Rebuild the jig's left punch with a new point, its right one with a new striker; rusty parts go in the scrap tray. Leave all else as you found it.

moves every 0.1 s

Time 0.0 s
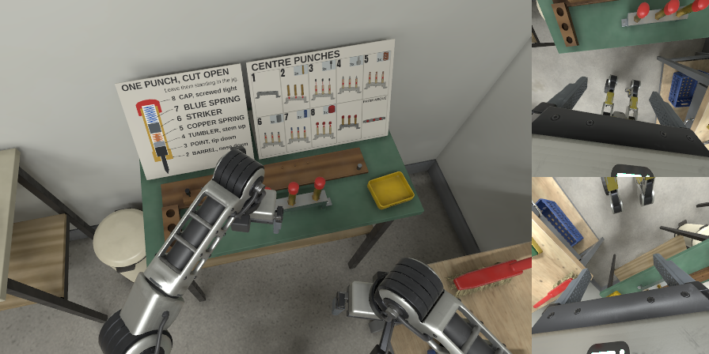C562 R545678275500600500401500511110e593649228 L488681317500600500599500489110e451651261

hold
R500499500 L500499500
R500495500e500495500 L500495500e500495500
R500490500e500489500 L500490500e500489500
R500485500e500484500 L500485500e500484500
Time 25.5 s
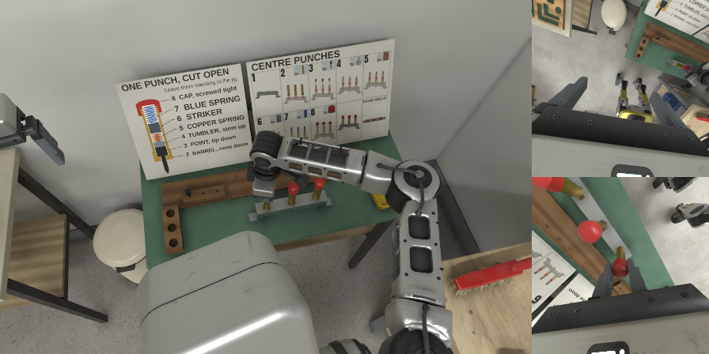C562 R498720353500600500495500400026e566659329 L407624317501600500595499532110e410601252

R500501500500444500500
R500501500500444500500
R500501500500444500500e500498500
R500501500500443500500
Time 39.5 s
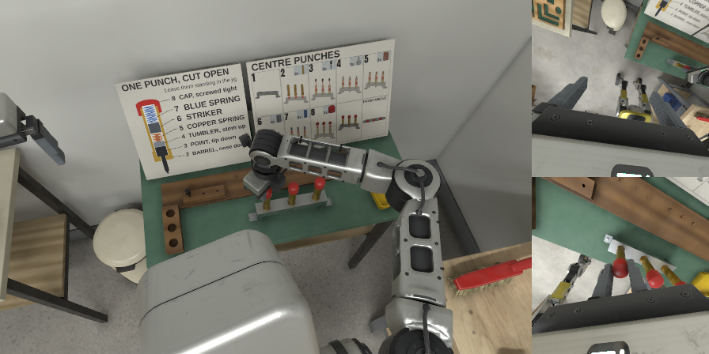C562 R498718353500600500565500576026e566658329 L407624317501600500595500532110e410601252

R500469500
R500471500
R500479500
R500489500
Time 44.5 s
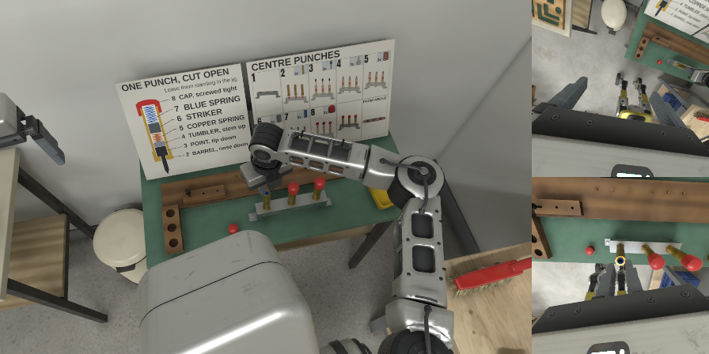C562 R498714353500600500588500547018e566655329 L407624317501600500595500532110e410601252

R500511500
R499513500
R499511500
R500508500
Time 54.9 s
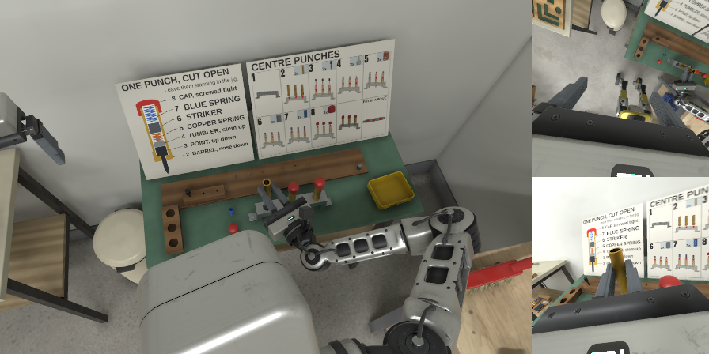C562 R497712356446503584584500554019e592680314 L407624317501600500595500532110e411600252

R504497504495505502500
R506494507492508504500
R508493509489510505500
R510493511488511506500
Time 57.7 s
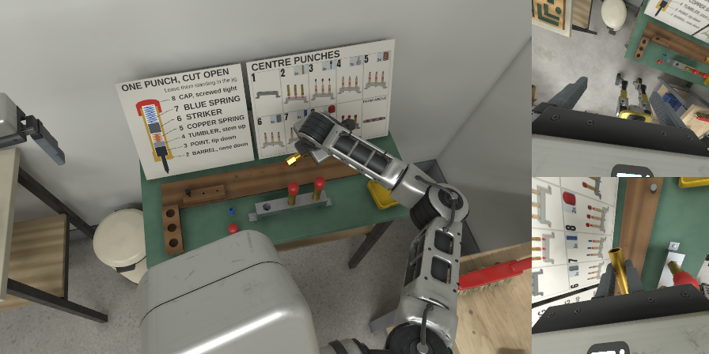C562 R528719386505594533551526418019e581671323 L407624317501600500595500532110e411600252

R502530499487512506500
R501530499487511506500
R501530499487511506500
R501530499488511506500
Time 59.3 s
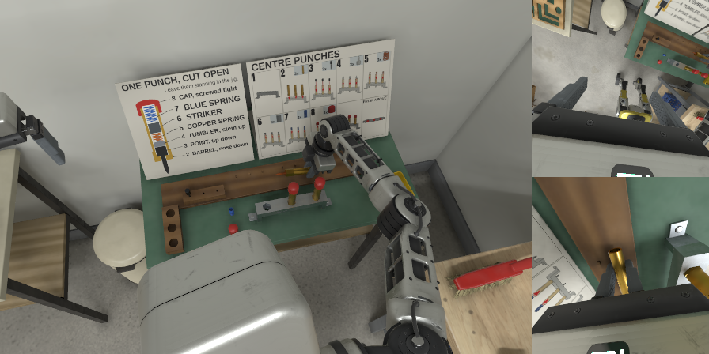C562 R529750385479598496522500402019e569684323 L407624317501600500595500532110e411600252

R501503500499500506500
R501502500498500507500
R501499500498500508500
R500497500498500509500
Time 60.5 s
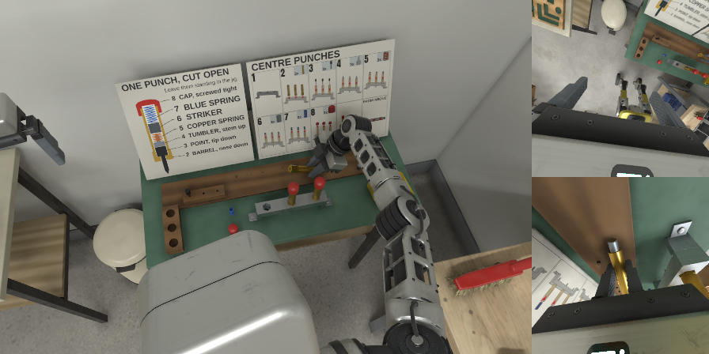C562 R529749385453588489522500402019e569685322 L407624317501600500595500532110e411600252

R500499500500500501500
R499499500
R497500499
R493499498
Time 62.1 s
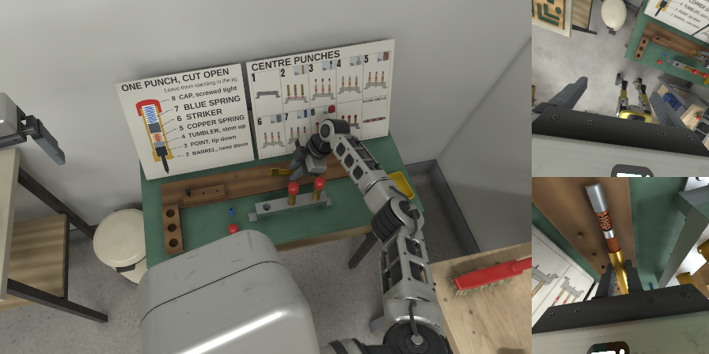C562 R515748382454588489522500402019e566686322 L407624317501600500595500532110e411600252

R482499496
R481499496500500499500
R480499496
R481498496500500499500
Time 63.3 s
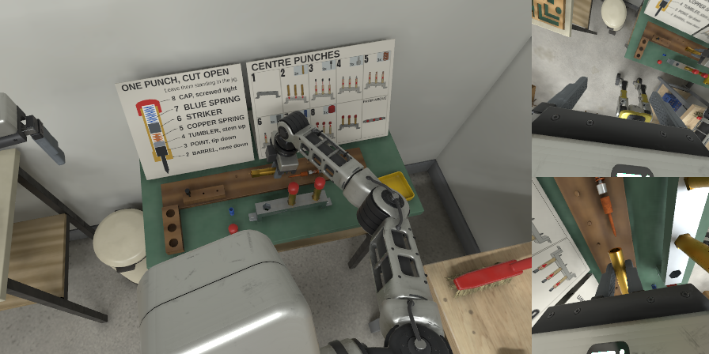C562 R505740380487599497522500402019e558680325 L407624317501600500595500532110e411600252

R511490502503500482500
R509492502503500485500e488488504
R506494501502500490500e492491503
R503497500501500495500
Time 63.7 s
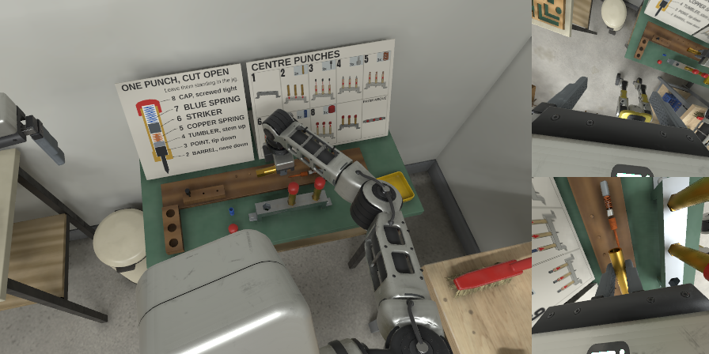C562 R509737381509600502522500402019e553676327 L407624317501600500595500532110e411600252

R501499500
hold
hold
R500496499502497500500
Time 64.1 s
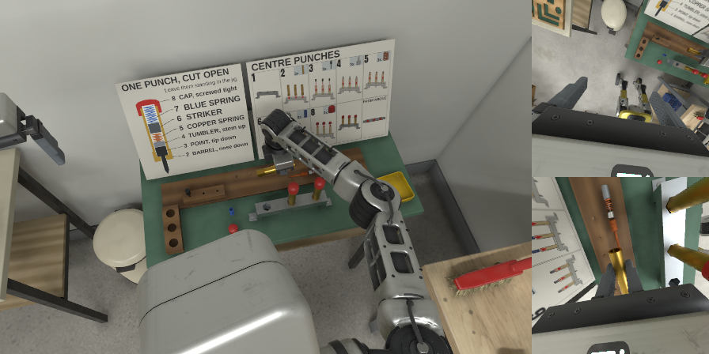C562 R509737381510599502522500402019e553676327 L407624317501600500595500532110e411600252

R500492498504494499500
R499487498506491498500
R499482497507488497500
R498480496509485497500
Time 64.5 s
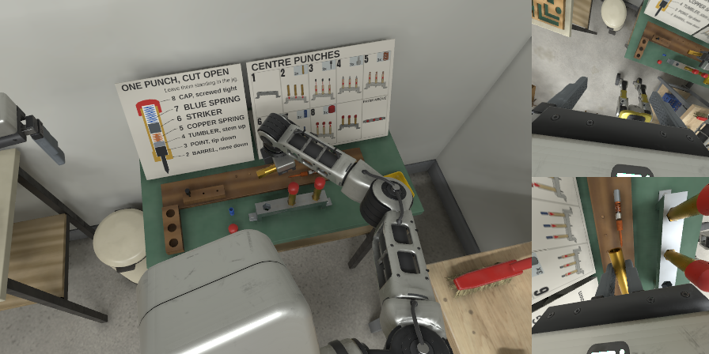C562 R509731380512598514537509408019e558674327 L407624317501600500595499532110e411600252

R498479496509484497500
R498479496509485497500
R498479496509485497500
R498480496509485498500
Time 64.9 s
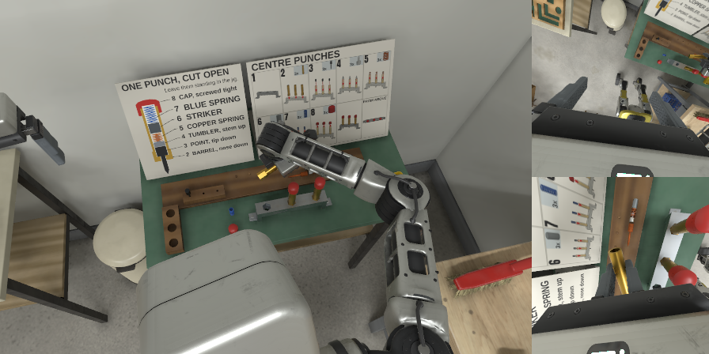C562 R508723378512595529556518419019e565671327 L407624317501600500595499532110e411600252

R497479496509485498500
R497479496510485497500
R497479496510485497500
R497480496510485497500e512489499
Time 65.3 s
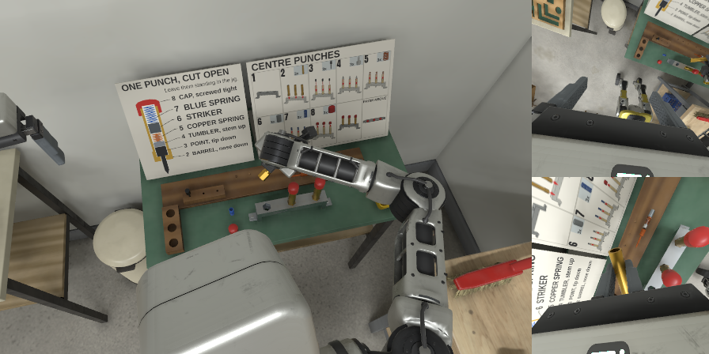C562 R507713376506588546575527439019e571668327 L407624317501600500595499532110e411600252

R497482496510485497500
R496485495510486498500
R496490494511487498500
R496494494513487498500
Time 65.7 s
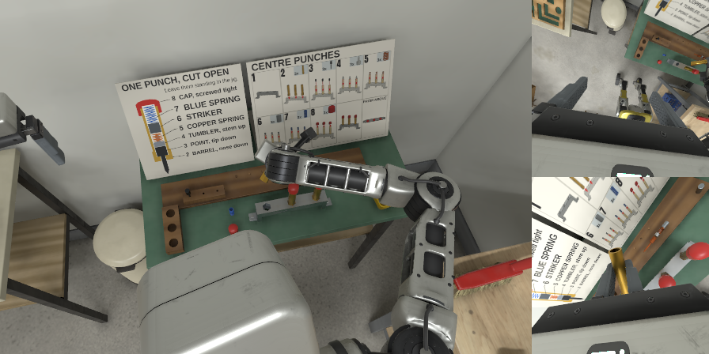C562 R505707374498579561587532462019e577665326 L407624317501600500595499532110e411600252

R496497494513488498500
R496498493513488498500
R496498493513488498500
R495497493513488498500
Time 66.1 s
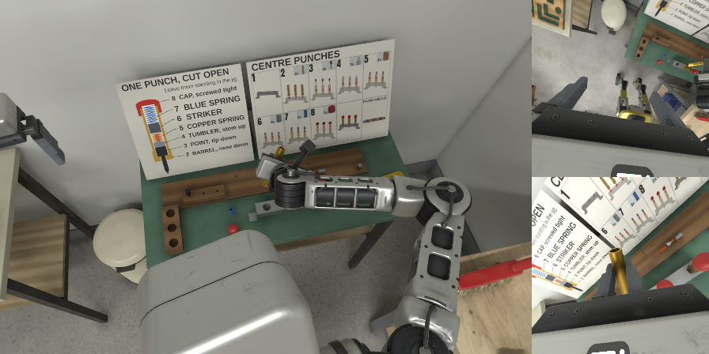C562 R504707371489568573592535482019e582666323 L407624317501600500595499532110e411600252

R495497493513488498500
R495497492514487498500
R496497492514488498500
R496498491513488498500
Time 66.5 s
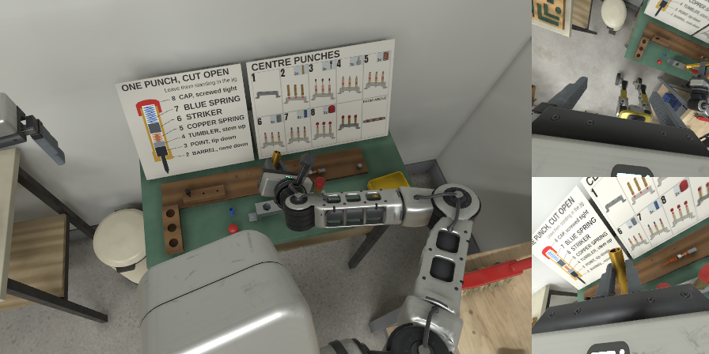C562 R502705368474550583594533509019e587668321 L407624317501600500595499532110e411600252

R495498491513488498500
R495500491514489497500
R495503491515491497500
R496506490516493496500
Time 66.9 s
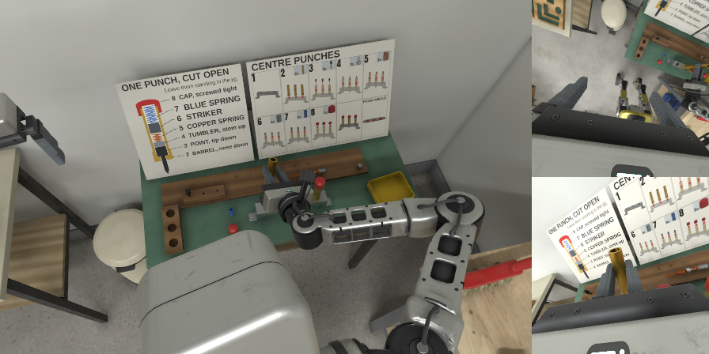C562 R500706364464536586592526528019e590671318 L407624317501600500595499532110e411600252

R496508489516494495500
R495509488517495495500
R495510489517495495500e493513499
R496510489516495495500e493512499
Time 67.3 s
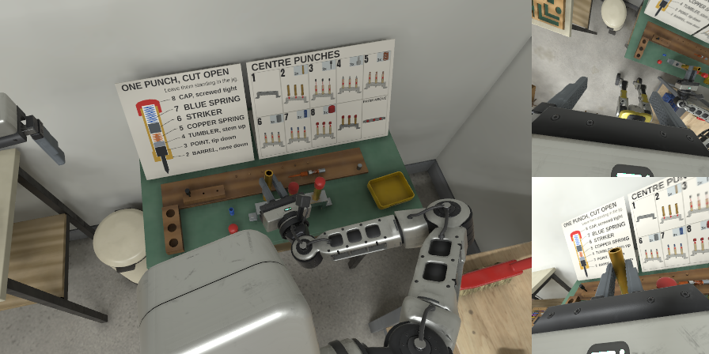C562 R498710359458514590591509541019e589678317 L407624317501600500595500532110e411600252

R497511489515496496500e494512499
R497517492510497497500
R498521496506498498500
R499520498
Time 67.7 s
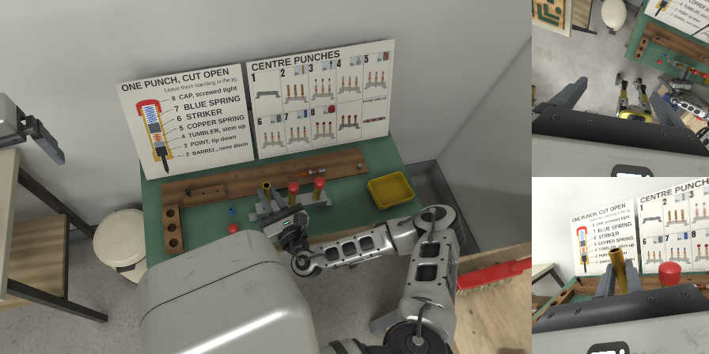C562 R497718356455503589589500545019e586683317 L407624317501600500595500532110e411600252

R500514499
R500508500
hold
hold
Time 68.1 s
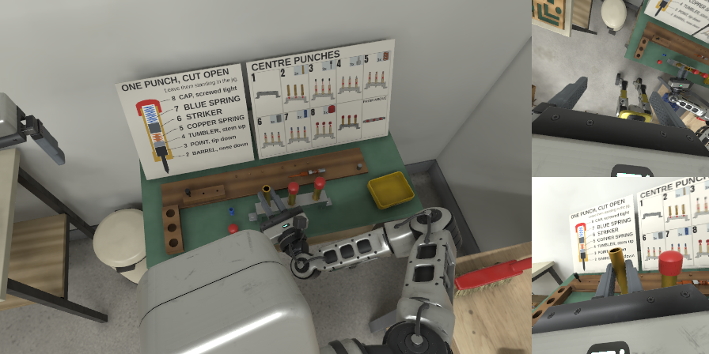C562 R497721356455504589589500545019e585685316 L407624317501600500595500532110e411600252

hold
R499502504493501496500
R498506506488501493500
R497506504491500495500
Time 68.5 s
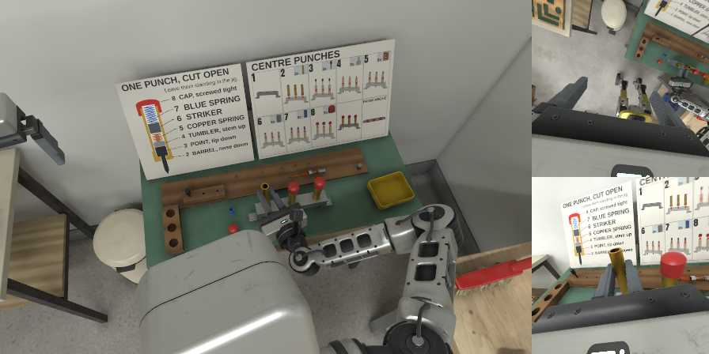C562 R496723357456516588589499545019e585683317 L407624317501600500595500532110e411600252

R499505501
R500502500501500501500
R500501500504500502500
R501500497508500504500
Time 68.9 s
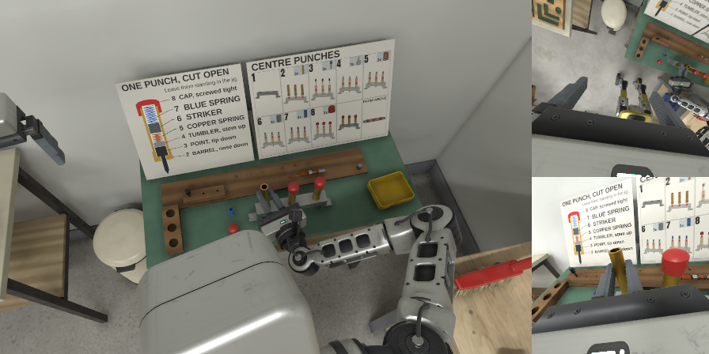C562 R496724357456513589589499545019e585684317 L407624317501600500595500532110e411600252

R503500495510500506500
R503501496507500505500
hold
R500501500
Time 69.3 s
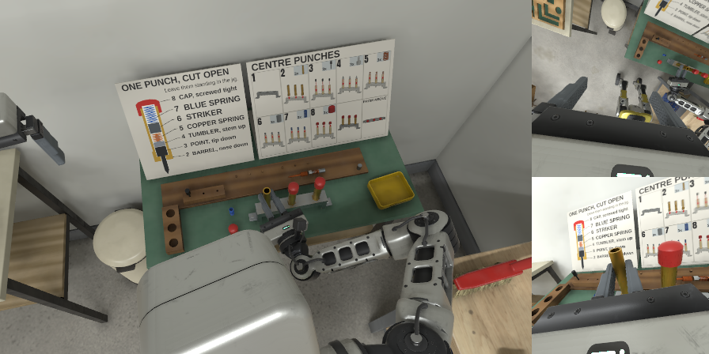C562 R497724356455503589589500545019e584687315 L407624317501600500595500532110e411600252

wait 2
R500500500
hold
R500502500
R500505500
R500507500
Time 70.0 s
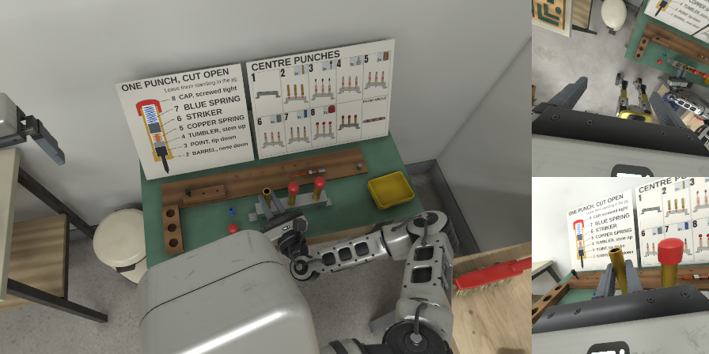C562 R497726356455504589589500545019e584688315 L407624317501600500595500532110e411600252

R500506500
R500503500
R500501500500500500515
hold
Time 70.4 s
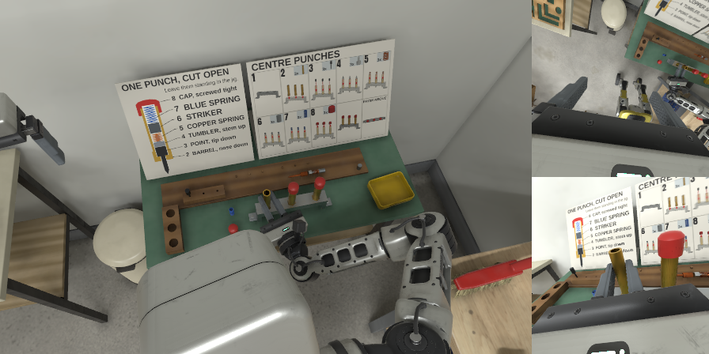C562 R497727356455504589589500545033e583689315 L407624317501600500595500532110e411600252

hold
hold
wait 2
R503499493
R507497486e505497499
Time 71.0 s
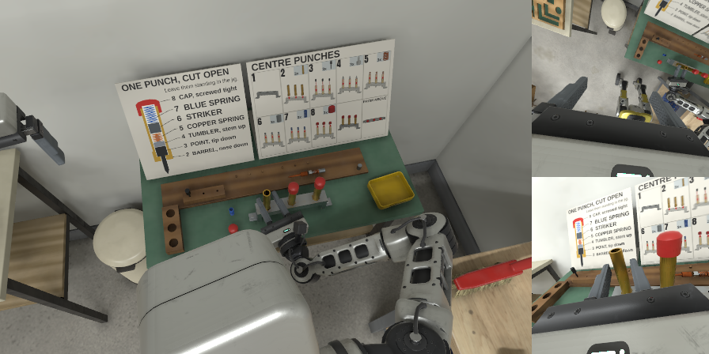C562 R498727354455504589589500545034e584689315 L407624317501600500595500532110e411600252

R508497476497500498500
R506497470494500497492
R500501468490500495500
R492504471486500493500
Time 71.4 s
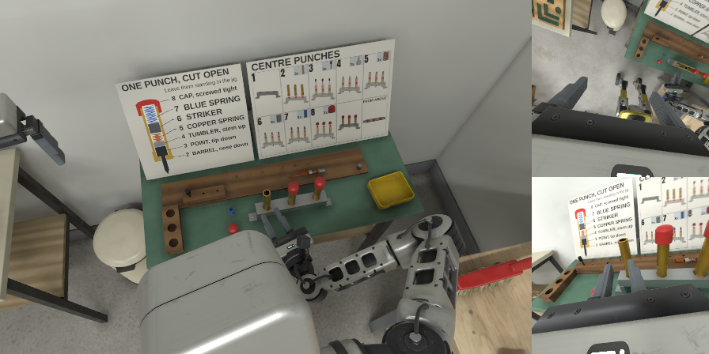C562 R499727342456516588589500545026e587688314 L407624317501600500595500532110e411600252

R478504482485500493500
R466503493486499493500
R456503503487499493500e459500517
R450503509488500494500e453498517
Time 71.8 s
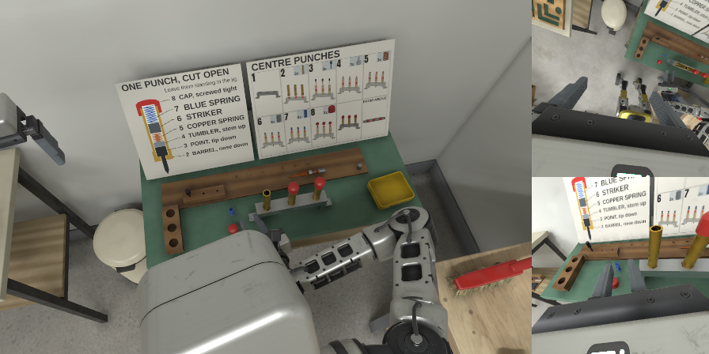C562 R484728339458538582589500546026e575689318 L407624317500600500595500532110e411600252

R448503513488500494500e452497514
R450504515488499494500e454495510
R453505519488499495500
R456505524488500495500
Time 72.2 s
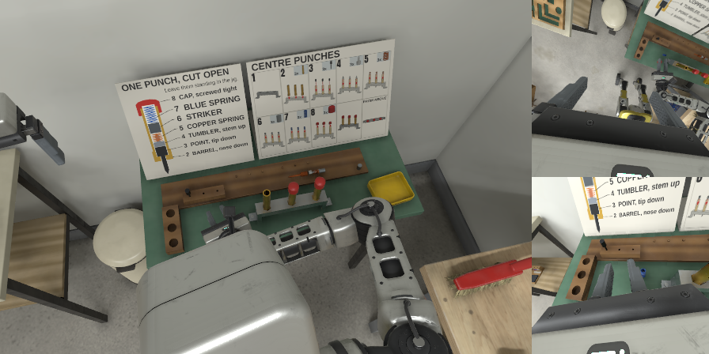C562 R462730346462556574589500546026e555688322 L407624317500600500595500532110e411600252

R458506529488500494500
R461507532488499494500
R470506528490499496500
R479504520493500497500
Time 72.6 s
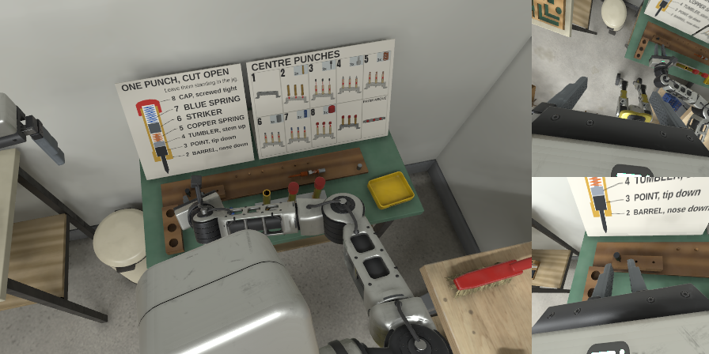C562 R447733358467569564589500546026e538683323 L407624317501600500595500532110e411600252

R490502511
R497501504499500500500
hold
hold
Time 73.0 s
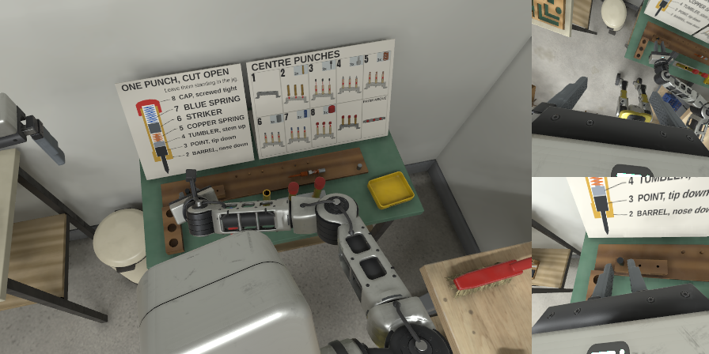C562 R445733360467571562589500546026e534682322 L407624317501600500595500532110e411600252

R501500500
R501500500
R499503503
R497508507
R495511509
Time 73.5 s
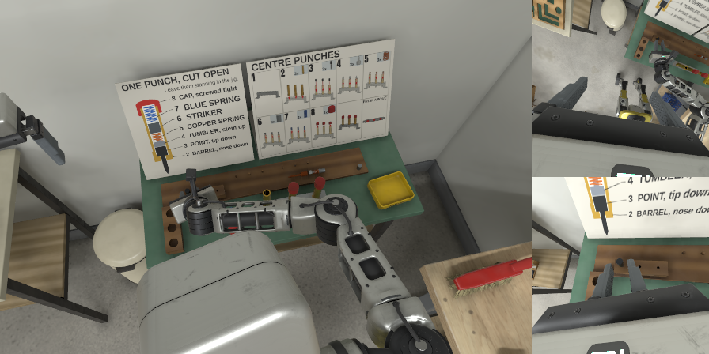C562 R445734361467571563589500546026e534683321 L407624317501600500595500532110e411600252

R494512510
R494510509
R497507507
R498504503
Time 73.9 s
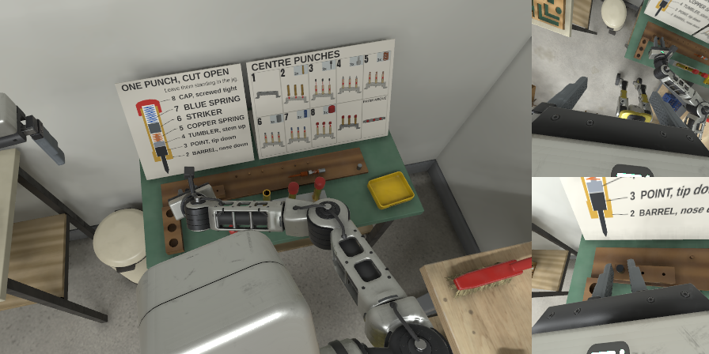C562 R443739365467571563589500546026e530684320 L407624317501600500595500532110e411600252

hold
hold
R501500501500500500483
hold
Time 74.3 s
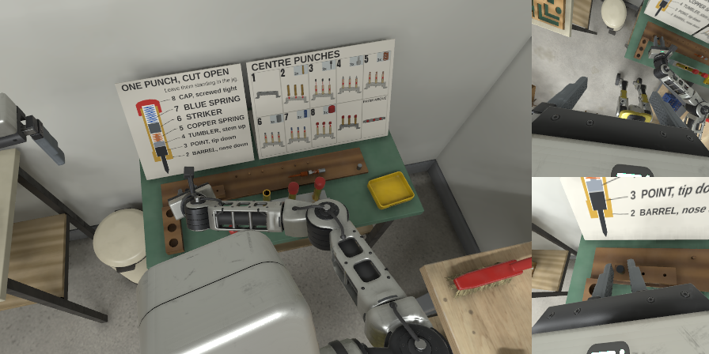C562 R442739365467571563589500546021e530684320 L407624317501600500595500532110e411600252

hold
R500500500
hold
R500500500500500500496
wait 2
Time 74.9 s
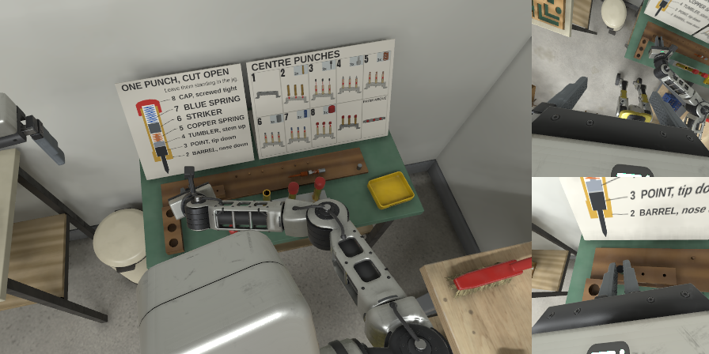C562 R442739365467571562589501546012e530684320 L407624317501600500595500532110e411600252

R500495500
R500489500
R500479500
R503472499
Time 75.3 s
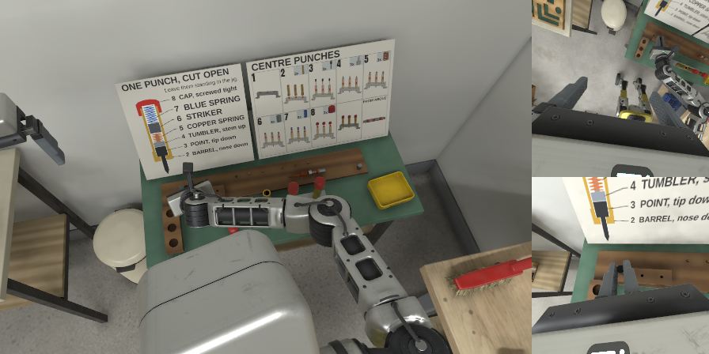C562 R443733365467571563589500546012e531682321 L407624317501600500595499532110e411600252

R516470497500499499500
R530472494500498499500
R539475493
R543477492499498500500
